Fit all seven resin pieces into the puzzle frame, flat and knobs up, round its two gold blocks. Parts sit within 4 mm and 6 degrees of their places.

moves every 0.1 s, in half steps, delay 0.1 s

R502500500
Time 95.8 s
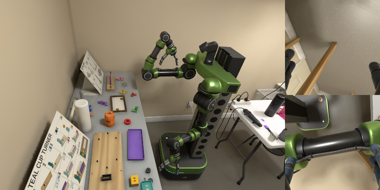C534 R568640581500600500400500496126t500425646i512574647m488574647e524666577 L574794425468588464594533498126t500575645i512426647m488426647e645748496

R502498500 L502498500
R502492502e500494500 L502492500e500494500
R502484502e500486502 L502484500e500486500
R502476502e500478502 L502476502e500476500
R502470500e500472500 L500470502e500470500
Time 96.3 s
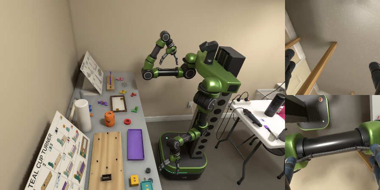C534 R568638581500600500400500496126t500425646i512574647m488574647e524664577 L574793425468588464594533498126t500575645i512426647m488426647e645747496

R502462500e500464500 L500462500e500462500
R502456500e500456500 L500454500e500454498
R502448502e500450500 L502448500e500450500
R504442501e500442500 L502440500e500450500
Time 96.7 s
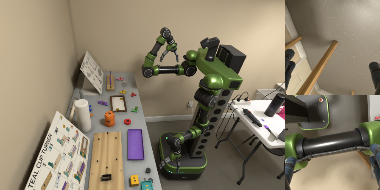C534 R568632581500600500400500496126t500425646i512574647m488574647e524658577 L574786425468588464594533498126t500575645i512426647m488426647e645741496

R504436501e500438500 L502436500e498450498
R502438500e500440500 L500438500e498450498
R502444500e500446500 L500446500e500448498
R502448500e500450500 L500446500e500448500
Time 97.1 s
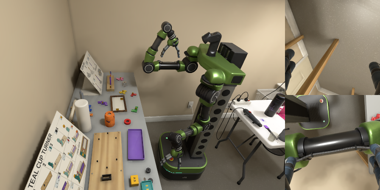C534 R568621581500600500400500496126t500425646i512574647m488574647e523647577 L574775425468588464594533498126t500575645i512426647m488426647e645732496

R502448502e500450500 L502448502e500448500
R502450502e500452500 L502450502e500450500
R502450502e500452500 L502450502e500450500
R502452500e500454500 L502450500e500450500
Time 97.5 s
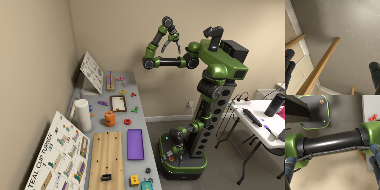C534 R568612581500600500400500496126t500425646i512574647m488574647e523638577 L574766425468588464594533498126t500575645i512426647m488426647e645723496

R502448500e500450500 L502448500e500450498
R502450500e500452500 L502450500e500450500
R504450501e500452500 L500450500e500450498
R504448501e500450500 L500448500e500450498
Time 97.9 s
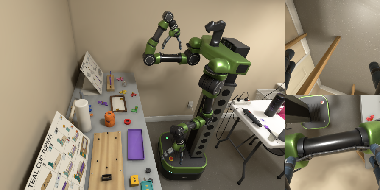C534 R568603581500600500400500496126t500425646i512574647m488574647e523629577 L574757425468588464594533498126t500575645i512426647m488426647e645714496

R502448502e500450500 L500448500e500450498
R502448502e500450500 L502448500e500450500
R502450500e500452500 L502450500e500450500
R502452500e500452500 L502450500e500450500
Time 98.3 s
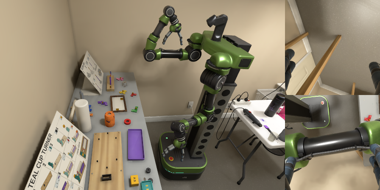C534 R568594581500600500400500496126t500425646i512574647m488574647e523620577 L574748425468588464594533498126t500575645i512426647m488426647e645705496

R502448500e500450500 L502448502e500450500
R502448502e500450500 L502448502e500450500
R504448501e500450500 L502448502e500450498
R504450501e500452500 L502450500e500450498
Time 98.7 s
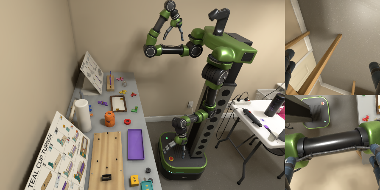C534 R568585581500600500400500496126t500425646i512574647m488574647e523611577 L574739425468588464594533498126t500575645i512426647m488426647e645696496

R504452501e500452500 L500450500e500450498
R502448500e500450500 L500448500e500450498
R502450500e500452500 L500450500e500450498
R502448500e500450500 L502448500e500450500
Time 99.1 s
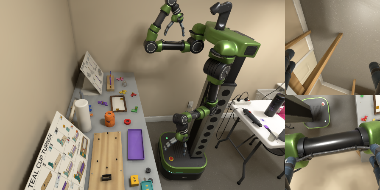C534 R568576581500600500400500496126t500425646i512574647m488574647e523603577 L574730425468588464594533498126t500575645i512426647m488426647e645687496

R502450502e500452500 L502450500e500450500
R502450502e500450502 L502448502e500450500
R502450502e500450502 L502448502e500450500
R504450501e500450500 L502448502e500450500
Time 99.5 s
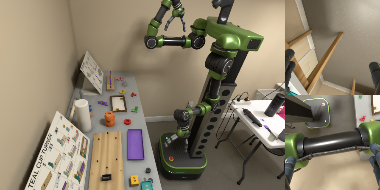C534 R568567581500600500400500496126t500425646i512574647m488574647e523594577 L574721425468588464594533498126t500575645i512426647m488426647e645678496

R504450501e500452500 L502450500e500450500
R504448499e500450500 L502450500e500450498
R502448500e500450500 L502450500e500450498
R502450500e500452500 L502450500e500450498
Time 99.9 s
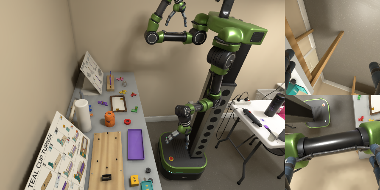C534 R568560581500600500400500496126t500425646i512574647m488574647e523585577 L574714425468588464594533498126t500575645i512426647m488426647e645669496

R502450502e500452500 L502450500e500450498
R504450501e500452500 L502448500e500450498
R504448501e500450500 L502448502e500450498
R504450501e500452500 L502450502e500450498
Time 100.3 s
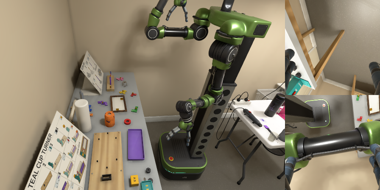C534 R568550581500600500400500496126t500425646i512574647m488574647e523576577 L574704425468588464594533498126t500575645i512426647m488426647e645661496

R502456502e500458500 L502456502e500450500
R502464500e500466500 L502464500e500452500
R502472500e500474500 L502472500e500462500
R502480500 L502480500e500476498
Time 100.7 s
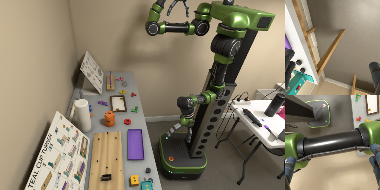C534 R568543581500600500400500496126t500425646i512574647m488574647e524568577 L574697425468588464594533498126t500575645i512426647m488426647e645652496

hold
hold
R504496501
hold
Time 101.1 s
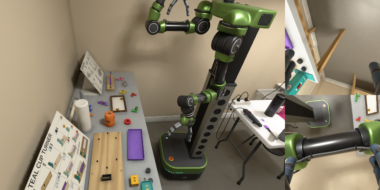C534 R568541581500600500400500496126t500425646i512574647m488574647e524566577 L574695425468588464594533499126t500575645i512426647m488426647e645649496

hold
hold
R501506504497504476500t500506500i500494500m500494500 L478474510495522497500t500494500i500506500m500506500
R499512506493508451500t500512500i500488500m500488500 L452452524491548494500t500488500i500512500m500512500
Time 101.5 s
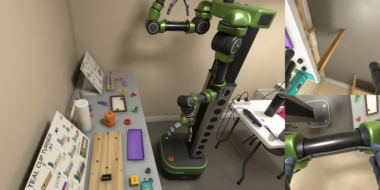C534 R568540581501600500400501496126t500425646i512573647m488573647e524566577 L574695425468588464594533498126t500575645i512426647m488426647e645649496

R494516511485512423500t500511500i500489500m500489500 L433436545488572488500t500488500i500512500m500512500
R490516514479514410500t500511499i500490499m500490499 L431436566488584482500t500489500i500511500m500511500
R487512517472516406500t500511499i500489499m500489499 L447452587489590476500t500489500i500511500m500511500
R485508517468520404500t500511500i500489500m500489500 L469476606492592469500t500489500i500511500m500511500
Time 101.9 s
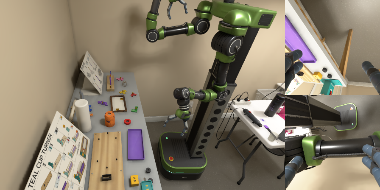C534 R568543583545589490411545500102t500440646i512559647m488559647e526584587 L563684434462589474587524456102t500560646i512441647m488441647e646649491

R481502518462522406500t500512500i500488500m500488500 L492502616495592464500t500489500i500511500m500511500
R475500521458524408500t500513500i500487500m500487500 L504518619497590462500t500489500i500511500m500511500
R466498525455528411500t500512500i500488500m500488500 L510520618499590462500t500489500i500511500m500511500
R457498531453530413500t500512500i500488500m500488500 L511514612501592463500t500489500i500511500m500511500
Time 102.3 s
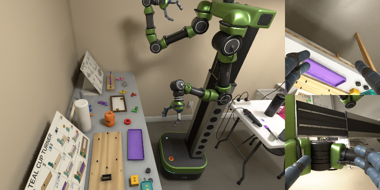C534 R564542586582545465450586494072t500455645i512544646m488544646e538610599 L560685454473596489553505415075t500547646i512454647m488454647e650649483

R448498536451534416500t500512500i500488500m500488500 L512508604501592465500t500489500i500512500m500512500
R443502543449536416500t500512500i500488500m500488500 L517504599502594469500t500488500i500512500m500512500
R438506550450538418500t500504500i500497500m500497500 L517502599499594476500t500488500i500512500m500512500
R436512557450540420500t500509498i500493499m500493499 L517500599499596482500t500495499i500504499m500504499
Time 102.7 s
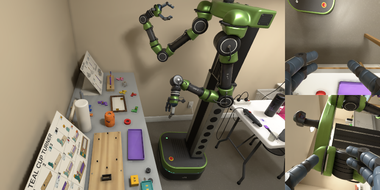C534 R554541592581487443496596472045t500469646i512531647m488531647e557630605 L562686473491600499499499400048t500533646i512468647m488468647e650648474

R431518566450542420500t500503500i500497500m500497500 L517500601498596488500t500485495i500512497m500512497
R426528573450544420500t500504500i500495500m500495500 L519500602498598490500t500496499i500503499m500503499
R424540580452546420500t500507499i500495499m500495499 L522500606499598494500t500488497i500510498m500510498
R422550584454546419500t500518494i500486496m500486496 L524498605500596498500t500504502i500498501m500498501
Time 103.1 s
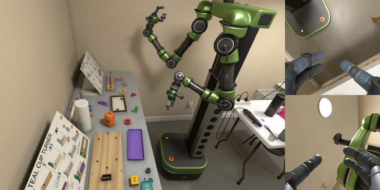C534 R541543604545436438528576442036t500473645i512527646m488527646e580645603 L565686491499600499443499418029t500522644i512477645m488477645e649648465

R425566588458546418500t500503500i500497500m500497500 L525500587502578500500
R430578591460546416500t500494502i500503501m500503501 L522502563502556500500
R434594590462546416500 L515502536504532499500i500498501m500498501
R440606589465544413500i500504501m500504501
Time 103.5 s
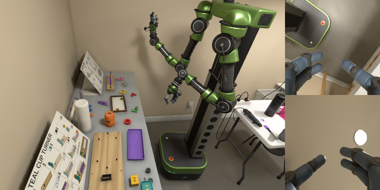C534 R527553618496414450538546419024t500480644i512521645m488521645e602652597 L569686505500600499415499448032t500525645i512476646m488476646e646647457

R449620583469540414500
R458628577471536414500
R471636571474534417500
R482642565476530417500
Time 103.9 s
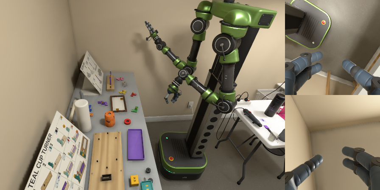C534 R514577635436427477528506404034t500474645i512525646m488525646e619653588 L569687507500600500411500454034t500526645i512475647m488475647e646647456

R495648560478528419500
R506650554481524420500
R518650550481522422500
R529648547481522424500
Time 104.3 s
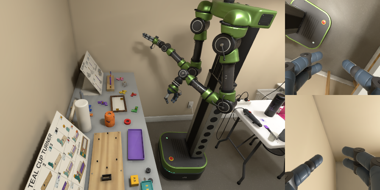C534 R512604646407465497509485401034t500474645i512525646m488525646e628652581 L569687507500600500411500454034t500526645i512475647m488475647e646647456

R541648545481520424500
R553646543482520426500
R565640541482518428500
R575636539480520428500
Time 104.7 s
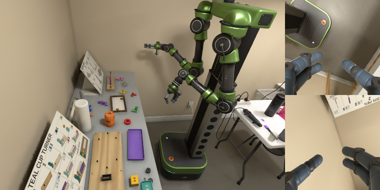C534 R519632654401510511487476404034t500474645i512525646m488525646e631651576 L569687507500600500411500453034t500526645i512475647m488475647e646647456

R586630536479520431500
R594624535477522431500
R604618531475522432500
R613610529475524432500
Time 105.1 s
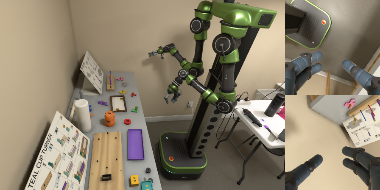C534 R535656661416551518465474410034t500474645i512525646m488525646e630651575 L569687507500600500411500453034t500526645i512475647m488475647e646647456

R623602525473528434500
R628592522471530434500
R636582517469534435500
R643572513467536433500
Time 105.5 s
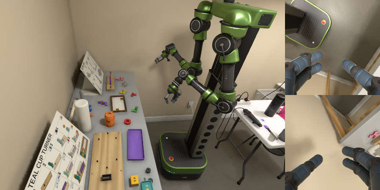C534 R557675666446582518441479422034t500474645i512525646m488525646e627651576 L569687507500600500411500453034t500526645i512475647m488475647e646647456

R648560506465542433500
R647546500463546436500
R623530495467542445500
R590516493476532458500
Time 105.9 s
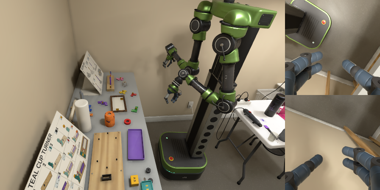C534 R584686666485599507418492443034t500474645i512525646m488525646e622652581 L569687507500600500411500453034t500526645i512475647m488475647e646647456

R550506497485520474500
R522502500
hold
hold
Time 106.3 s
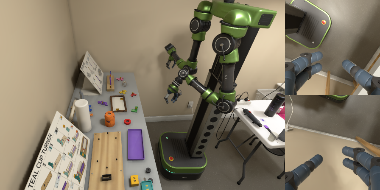C534 R593687666500600500411499454034t500474645i512525646m488525646e619653585 L569687507500600500411500453034t500526645i512475647m488475647e646647456

hold
hold
B506501500
B516502500
B527503500
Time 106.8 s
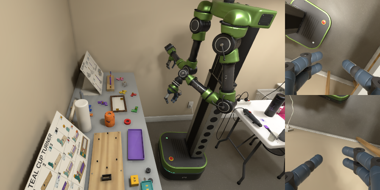C534 R593687666500600499411500454034t500474645i512525646m488525646e618653585 L569686507500600500411500453034t500526645i512475647m488475647e645647456

B537504500
B546506500
B553506500
B557507500
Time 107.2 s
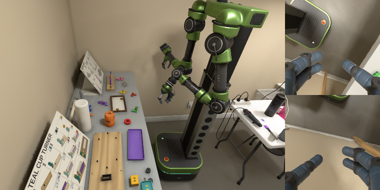C534 R578687663500600500411500454034t500474645i512525646m488525646e603653583 L554686504500600500411500453034t500526645i512475647m488475647e630647454

B559507500
B559507500
B557506500
B553506500
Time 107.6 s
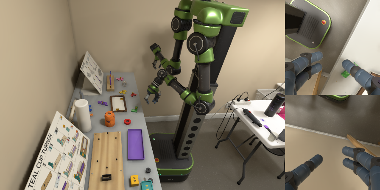C534 R552687659500600500411500454034t500474645i512525646m488525646e578653579 L528687500500600500411500453034t500526645i512475647m488475647e605647449

B547506500
B538505500
B528503500
B517502500
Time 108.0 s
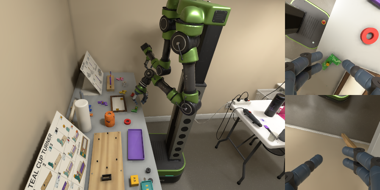C534 R531687655500600500411500454034t500474645i512525646m488525646e557653575 L507687496500600500411501453034t500526645i512475647m488475647e584647446

B507501500
hold
hold
hold
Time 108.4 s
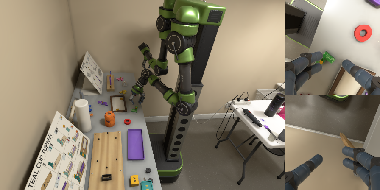C534 R527687655500600500411500454034t500474645i512525646m488525646e553653574 L503687496500600500411500454034t500526645i512475647m488475647e580647445

hold
hold
hold
hold
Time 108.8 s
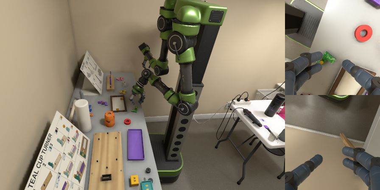C534 R527687655500600500411500454034t500474645i512525646m488525646e553653575 L504687496500600500411500453034t500526645i512475647m488475647e580647445

hold
L500502533
L495506568500498500500
L487510604
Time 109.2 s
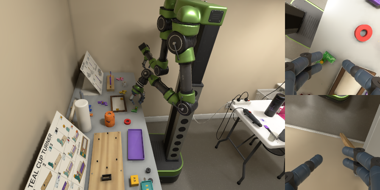C534 R527687655500600500411500454034t500474645i512525646m488525646e553653575 L503687497500600500411500453034t500526645i512475647m488475647e579647445

L485512623500496500500
L485514635500494500500
L486512639500494500500
L486512639500494500500
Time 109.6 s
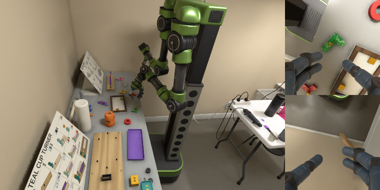C534 R527687655500600500411500454034t500474645i512525646m488525646e553653575 L501689517500600500413500452034t500526645i512475647m488475647e564652456

L485512637
L485512635502494500500
L485512635
L485516635502494500500
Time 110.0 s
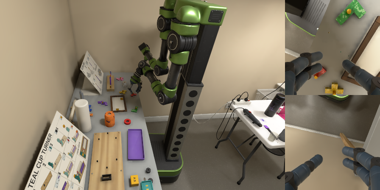C534 R527687655500600500411500454034t500474645i512525646m488525646e553653575 L497692542500600499414499449034t500526645i512475647m488475647e552653476

L486518631
L489522604
L495520570502498500500
L499514535
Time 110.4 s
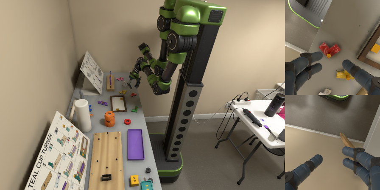C534 R527687655500600500411500454034t500474645i512525646m488525646e553653575 L494695565500600499415499447034t500526645i512475647m488475647e544648496

hold
L502502502
hold
hold
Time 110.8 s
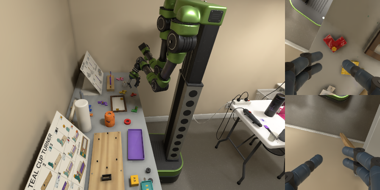C534 R527687655500600500411500454034t500474645i512525646m488525646e553653574 L494697569500600500416500446034t500526645i512475647m488475647e543646500

hold
hold
hold
L503496495
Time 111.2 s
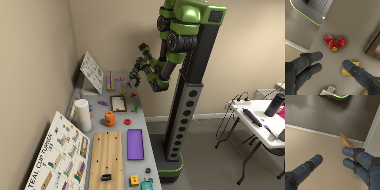C534 R527687655500600500411500454034t500474645i512525646m488525646e553653575 L494697570500600500416500446034t500526645i512475647m488475647e543647500

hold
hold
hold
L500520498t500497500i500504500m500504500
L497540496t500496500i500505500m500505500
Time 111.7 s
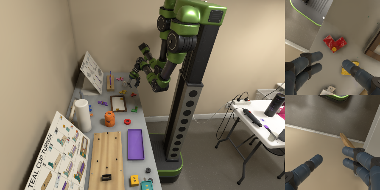C534 R527687655500600500411500454034t500474645i512525646m488525646e553653575 L494697569500600500416500446034t500526645i512475647m488475647e543647499

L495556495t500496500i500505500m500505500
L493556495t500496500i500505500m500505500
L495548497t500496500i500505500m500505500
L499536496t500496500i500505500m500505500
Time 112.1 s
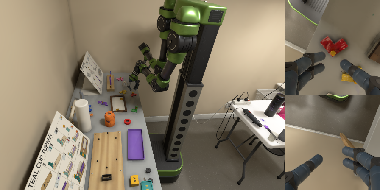C534 R527687655500600500411500454034t500474645i512525646m488525646e553653575 L493705569500600500416500446024t500521645i512480647m488480647e542647499

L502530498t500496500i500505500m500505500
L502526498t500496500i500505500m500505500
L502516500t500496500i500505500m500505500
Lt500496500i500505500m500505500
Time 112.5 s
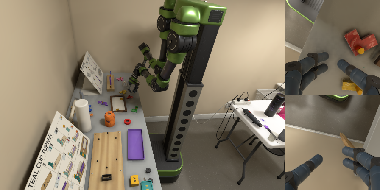C534 R527687655500600500411500454034t500474645i512525646m488525646e553653575 L493712569500600500416500446014t500517645i512486647m488486647e542646500

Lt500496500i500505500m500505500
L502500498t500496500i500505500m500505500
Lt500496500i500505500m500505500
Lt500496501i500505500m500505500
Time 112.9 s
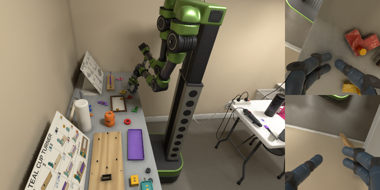C534 R527687655500600500411500454034t500474645i512525646m488525646e553653575 L493713569500600500416500446003t500512645i512491647m488491647e542646500

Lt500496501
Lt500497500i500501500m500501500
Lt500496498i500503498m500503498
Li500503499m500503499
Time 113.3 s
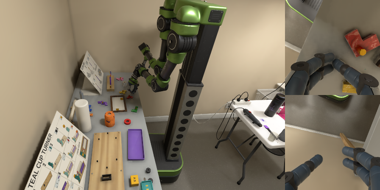C534 R527687655500600500411500454034t500474645i512525646m488525646e553653575 L493713569500600500416500446000t500507646i512496647m488496647e542646500

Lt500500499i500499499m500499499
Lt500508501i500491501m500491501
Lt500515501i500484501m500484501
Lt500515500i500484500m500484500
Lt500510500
